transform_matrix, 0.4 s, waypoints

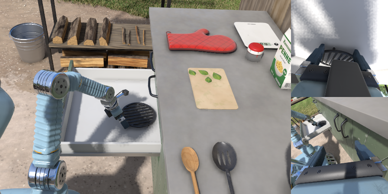R 383 -301 370, 34 81 -47, 90 -42 -7, 94. L 332 598 21, 35 17 -92, -44 90 0, 94. Camera 347 -483 1138, 7 74 -66, 100 -4 6
right matrix: 0.257 0.903 0.344 0.383 0.402 -0.424 0.812 -0.301 0.879 -0.071 -0.472 0.370; gripper: 0.094
left matrix: -0.825 -0.445 0.348 0.332 -0.412 0.896 0.168 0.598 -0.387 -0.004 -0.922 0.021; gripper: 0.094

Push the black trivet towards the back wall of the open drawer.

right matrix: 0.257 0.903 0.344 0.384 0.402 -0.423 0.812 -0.301 0.879 -0.070 -0.472 0.370
left matrix: -0.805 -0.489 0.336 0.362 -0.451 0.872 0.189 0.627 -0.386 0.001 -0.922 0.021
